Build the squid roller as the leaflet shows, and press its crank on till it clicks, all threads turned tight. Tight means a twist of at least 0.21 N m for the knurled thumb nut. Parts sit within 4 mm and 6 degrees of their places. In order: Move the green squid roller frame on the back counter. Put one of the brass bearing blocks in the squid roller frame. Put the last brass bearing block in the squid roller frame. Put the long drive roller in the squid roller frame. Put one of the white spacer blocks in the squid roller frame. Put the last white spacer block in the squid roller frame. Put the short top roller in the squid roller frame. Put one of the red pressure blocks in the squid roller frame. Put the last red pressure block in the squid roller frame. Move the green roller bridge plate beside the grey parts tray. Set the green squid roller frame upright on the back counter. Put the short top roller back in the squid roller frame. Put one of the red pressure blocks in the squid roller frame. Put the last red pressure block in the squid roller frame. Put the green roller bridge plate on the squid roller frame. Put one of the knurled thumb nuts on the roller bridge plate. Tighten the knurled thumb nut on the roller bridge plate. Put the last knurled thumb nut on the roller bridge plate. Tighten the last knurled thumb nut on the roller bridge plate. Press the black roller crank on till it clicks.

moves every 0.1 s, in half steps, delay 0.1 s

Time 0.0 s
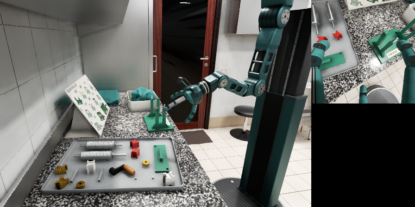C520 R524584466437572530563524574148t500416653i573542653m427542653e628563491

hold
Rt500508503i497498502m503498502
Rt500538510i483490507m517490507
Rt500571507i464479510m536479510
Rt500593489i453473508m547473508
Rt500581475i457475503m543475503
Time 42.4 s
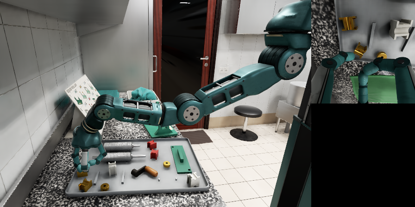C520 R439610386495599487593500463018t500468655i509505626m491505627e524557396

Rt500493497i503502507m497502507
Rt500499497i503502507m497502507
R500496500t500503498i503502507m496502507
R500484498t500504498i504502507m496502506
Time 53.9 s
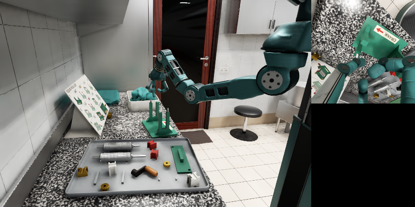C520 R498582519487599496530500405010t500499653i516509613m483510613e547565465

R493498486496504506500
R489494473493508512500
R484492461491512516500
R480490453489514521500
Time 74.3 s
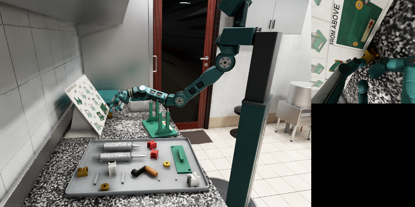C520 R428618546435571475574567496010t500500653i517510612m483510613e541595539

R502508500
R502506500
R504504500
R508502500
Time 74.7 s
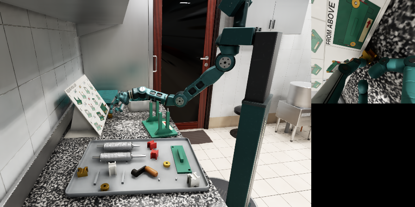C520 R428620546434571475574567496011t500499653i517510612m483510613e541596538

R512502501
R512502501t500502499
R512504501t500503498
R514504499
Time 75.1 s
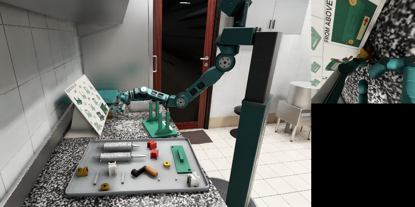C520 R430620546434571475574567496011t500498654i517510612m483510613e543597538

R514506499
R512508501t500503499
R510508501
R510508499
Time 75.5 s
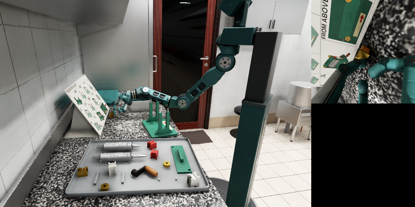C520 R433621546435571475574567496011t500502652i517510612m483510613e545599538

R512504499
R514500501t500499501
R516498501t500498501
R516498499
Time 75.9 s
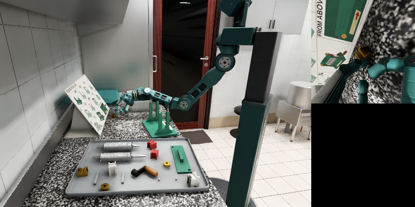C520 R436621546435571475574567496011t500502652i517510612m483510613e548601537

R516496499
R516494501t500499500
R514486501
R512476499
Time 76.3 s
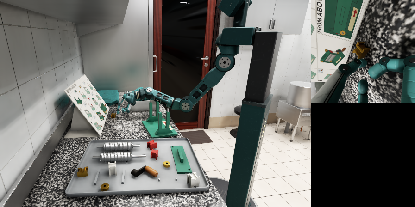C520 R439620546435571475574567496010t500500652i517510612m483510613e551604537

R508464500
R504456500
R500448502
R500450500
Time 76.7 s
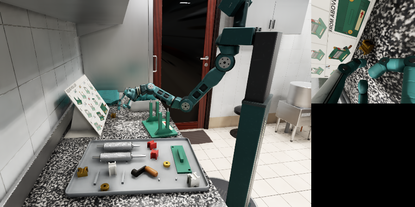C520 R441612546435571475574567496010t500500652i517510612m483510613e551604537

R500468500
hold
hold
hold
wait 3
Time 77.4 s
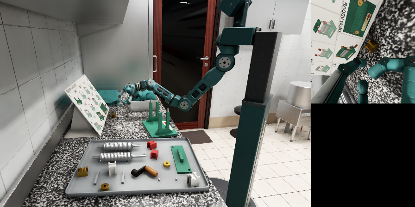C520 R441607546435571475574567496010t500500652i517510612m483510613e549602538

hold
R498494506508500502500
R499484512516498503500
R497476514522496505500
R497472518526494507500
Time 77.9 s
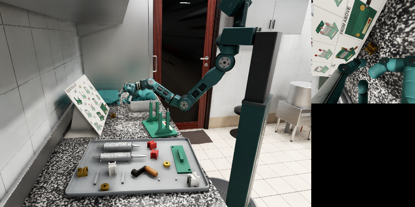C520 R441605548434572480573568502010t500500652i517510612m483510613e549602538

R497464522534494508500
R497454528540494508500
R496442534549492509500
R496430538557490513500
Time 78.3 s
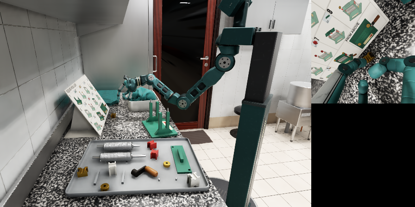C520 R440596554430571496569568524010t500500652i517510612m483510613e546600539

R498426540561490513500
R500424538561492513500
R500424536561492515500
R502426532563492515500
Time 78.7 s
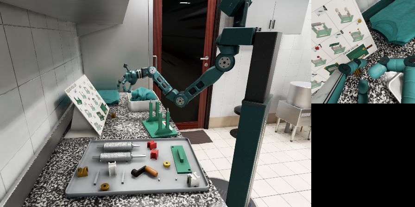C520 R439579563423560522560556557010t500500652i517510612m483510613e543596541

R503432528563492513500
R503434524563494515500
R503434520563494515500
R505436516563492515500
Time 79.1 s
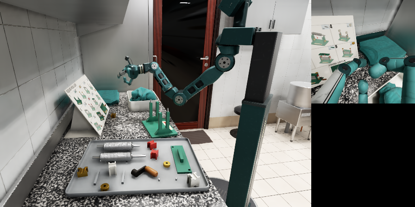C520 R440564569416536541551528581010t500500652i517510612m483510613e541594542

R507436510563492515500
R508436504563494515500
R510434497563494515500
R510436491563494515500
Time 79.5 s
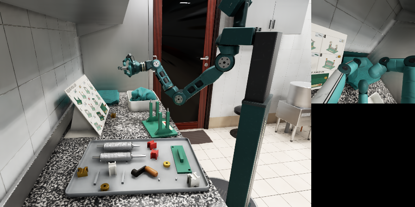C520 R441549571411506546546492589010t500500652i517510612m483510613e541594543

R511438485563494515500
R513440481563492515500
R517442477563492513500
R519444471561494515500
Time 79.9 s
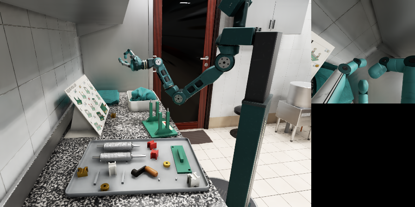C520 R444535567410476537544457579010t500500652i517510612m483510613e540593544

R518448465563494515500
R520454461563494515500
R522458459563494515500
R524464457563494515500
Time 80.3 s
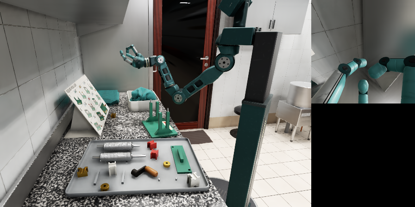C520 R448523559413454516547430554010t500500652i517510612m483510613e540593544

R524468455563492515500
R526474453563492515500
R527482451563494515500
R527488451563494515500
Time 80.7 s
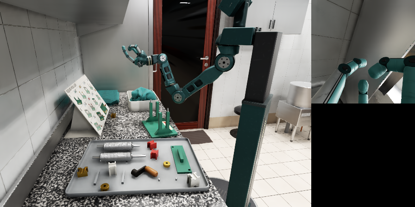C520 R454516548418444487554418519010t500500652i517510612m483510613e540592545

R527494451563494515500
R528498452563494515500
R528506454563494515500
R528512456563494515500
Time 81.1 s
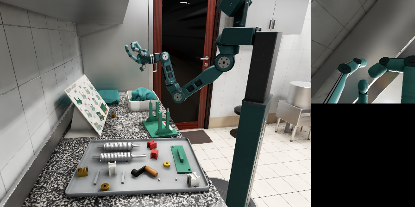C520 R459516538425447461561422488010t500500652i517510612m483510613e540592546

R528516458563494515500
R528520462563494513500
R526526467563494513500
R527530471563494515500
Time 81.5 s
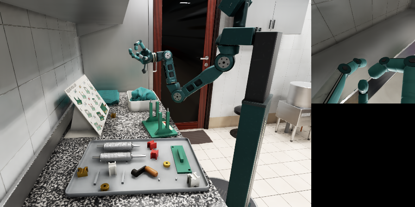C520 R466520527432468434570445454010t500500652i517510612m483510613e540591547

R525534477563494515500
R525536483565494513500
R523538489565494513500
R522540493563494513500
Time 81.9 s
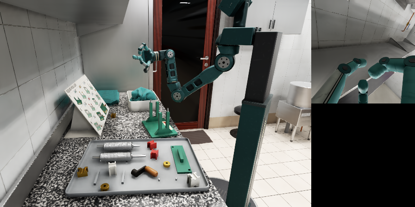C520 R471527522437492423576474440010t500500652i517510612m483510613e539590547

R522540499563494513500
R520540505563494513500
R519540511563494513500
R519538515565494511500
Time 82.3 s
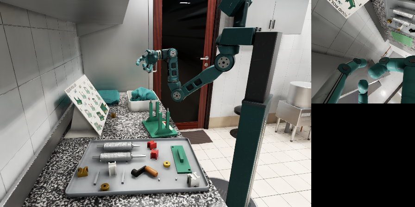C520 R476538522439527425579515441010t500500652i517510612m483510613e539590548

R517536521565494511500
R515534525563494513500
R514530529563494513500
R514526533561494511500
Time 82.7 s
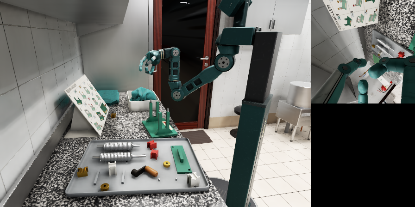C520 R480547528438553442578547459010t500500652i517510612m483510613e539589549

R512518531555496509500
R507514528546496508500
R505510524536496506500
R505506520530498504500
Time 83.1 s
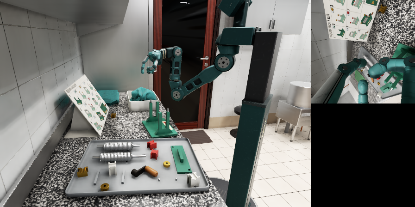C520 R482551535436568464576563483010t500500652i517510612m483510613e539589549

R505504516524498503500
R503502512518498503500
R502500508510500501500
R500500504504500500500
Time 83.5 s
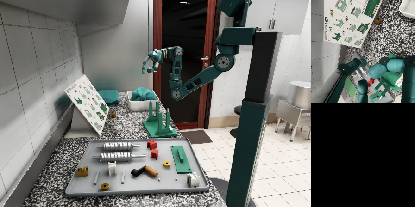C520 R483552538434571475574567495010t500500652i517510612m483510613e539589550

R500500500
hold
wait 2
B500500498
B500500489
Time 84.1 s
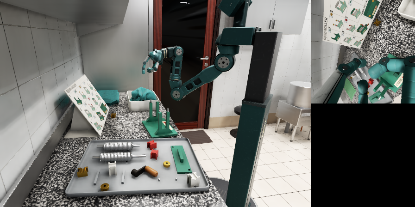C520 R483552539435572475575567496010t500500652i517510612m483510613e538588550

B500500476
R500500502 B500500464
R502500504 B500500453
B500500443
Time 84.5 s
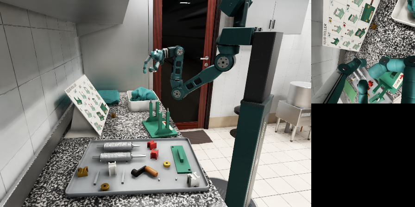C520 R485552546433572479574566491010t500500652i517510612m483510613e541588554

B500500435
R500500502 B500500430
B500500426
B500500423
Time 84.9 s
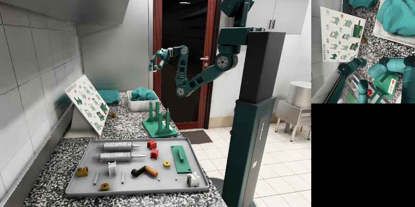C520 R495552570431572492571567477010t500500652i517510612m483510613e552588567

R502498500 B500500423
B500500426
B500500429
B500500435
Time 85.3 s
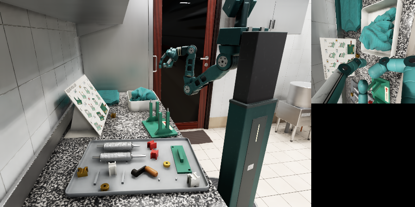C520 R513552596431572508564567462010t500500652i517510612m483510613e567588580

B500500442
B500500452
R498500498 B500500462
B500500474
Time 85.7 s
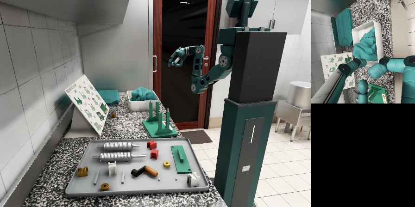C520 R530552612433572520556567451010t500500652i517510612m483510613e581588587

B500500486
R496500498 B503500496
B513500501
R498502502 B527500501
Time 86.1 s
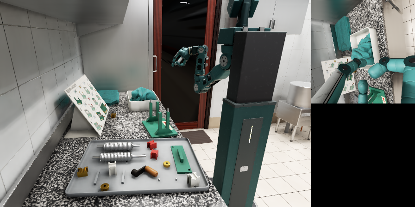C520 R535552616434571524554567448010t500500652i517510612m483510613e585588588

B541500500
B551500499
B558500499
B561500499
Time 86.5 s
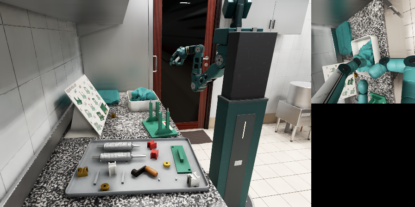C520 R532552632434571524554567448010t500500652i517510612m483510613e581588604

B559500499
B555500499
B547500499
B536500499
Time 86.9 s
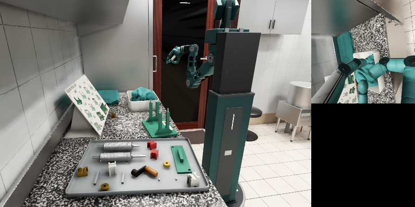C520 R527552657434572524554566448010t500500652i517510612m483510613e577588629

B522500500
hold
B500500507
B499500518
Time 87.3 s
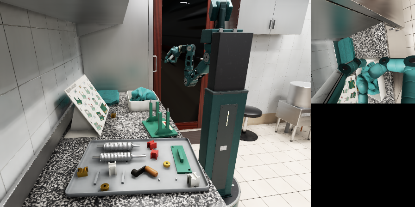C520 R525553669434572524554566448010t500500652i517510612m483510613e575588640

B500500531
R496502504 B500500542
R496502502 B500500552
B500500561
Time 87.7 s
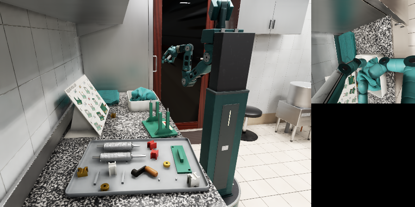C520 R517552661433572519557567452010t500500652i517510612m483510613e568588637

B500500568
B500500573
R498500500 B500500576
B500500578
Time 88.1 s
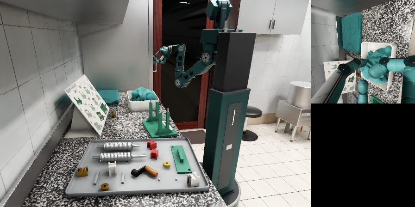C520 R498552641430572505566567465010t500500652i517510612m483510613e553588628

B500500578
B500500576
B500500571
B500500565
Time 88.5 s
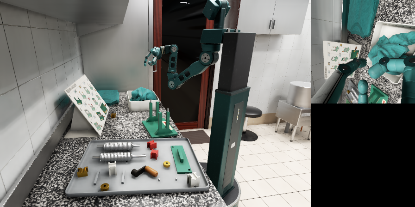C520 R481552615431572489572566481010t500500652i517510612m483510613e538588615

B500500557
B500500548
R502500502 B500500538
B500500527
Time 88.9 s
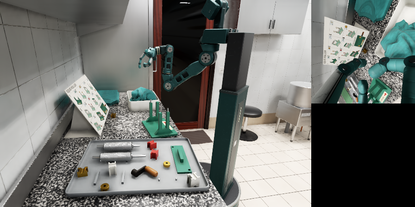C520 R473552592434572477574566494010t500500652i517510612m483510613e529588602

B500500515
R500500504
hold
hold
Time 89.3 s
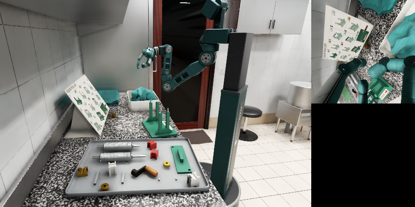C520 R472552586436572473575567498010t500500652i517510612m483510613e527588599

hold
hold
R510500497494500496500
R520500495486498493500
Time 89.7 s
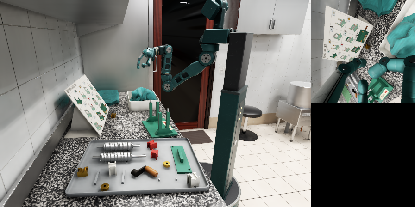C520 R472552586435572473575567498010t500500652i517510612m483510613e527588599

R528498495479498489500
R532498492475500487500
R540498490469500484500
R545496488463500478500
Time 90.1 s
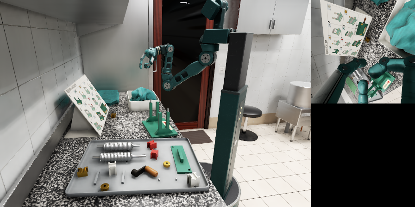C520 R478552584441571463579560489010t500500652i517510612m483510613e528587603

R549492483457502474500
R547488480450504471500
R531480472446506471500
R512474467444510471500
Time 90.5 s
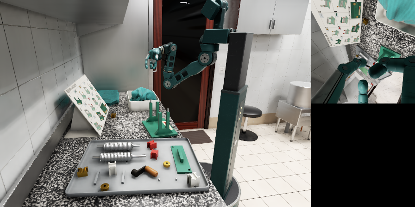C520 R488550580452565441588539472010t500500652i517510612m483510613e530585609

R496470466443512473500
R484464465443512475500
R476462467443512475500
R470460470443514475500
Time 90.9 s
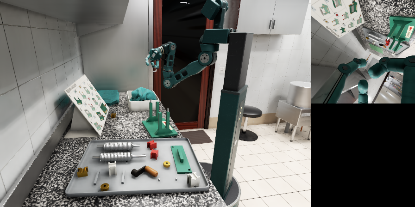C520 R488543572458545421589505455010t500500652i517510612m483510613e529584609

R467460474443514473500
R465460478445514473500
R463462482445516473500
R461464486444516471500
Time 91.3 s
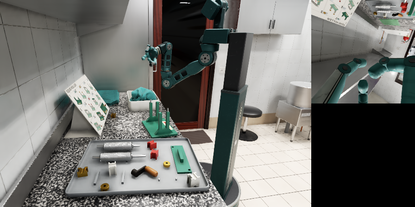C520 R481534566456517412582467452010t500500652i517510612m483510613e527584606

R457466490446516471500
R454470494446518471500
R454474496446518469500
R452480501446518467500
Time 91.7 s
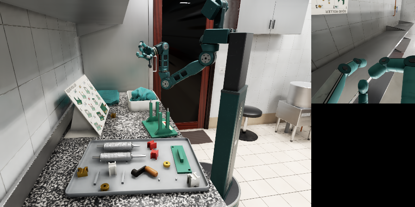C520 R472526564446492416565434464010t500500652i517510612m483510613e524584601

R450484503448518467500
R450488505448518467500
R450494507450520467500
R450502509450520465500
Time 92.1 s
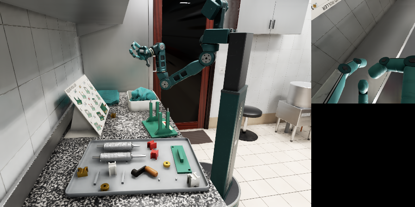C520 R461521565432477431542410488010t500500652i517510612m483510613e522583597

R452508508450520465500
R452514508452522464500
R452520508452522462500
R452526508452522460500
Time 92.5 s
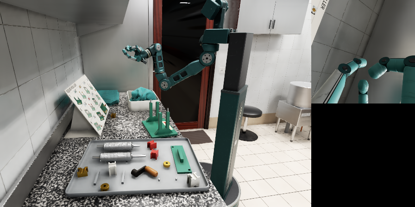C520 R449523567416475452518403519010t500500652i517510612m483510613e520583592

R450532509454522460500
R448536509454522462500
R444544509454522460500
R442550507456522458500
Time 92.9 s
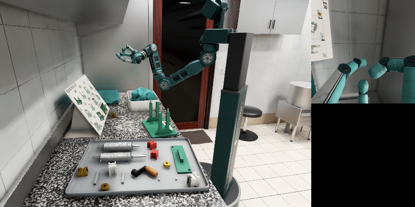C520 R438530570404488474497414551010t500500652i517510612m483510613e518582588

R442556505458522458500
R442562503458522458500
R446568499458522458500
R452572495460522458500
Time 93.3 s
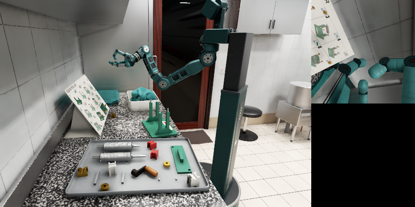C520 R425543572401513490484439577010t500500652i517510612m483510613e515579584

R460578492462524456500
R465580488462526454500
R473582483464526454500
R481584479464526454500
